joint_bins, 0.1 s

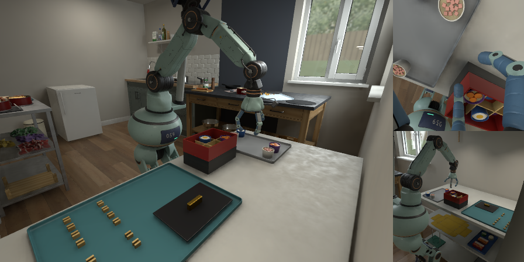R joints -7 30 93 4 48 95, 510 84 925, -1 7 -100, -2 -100 -7, 114, tips 0 -111 126, 36 21 146, -36 21 147. Torso joints 263. Base. Camera 882 -679 1194, -64 69 -33, 73 68 0

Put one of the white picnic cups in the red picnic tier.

125 135 119 126 132 112 204 128 128 128 128 128 128 128 128 128 128 128 128 128
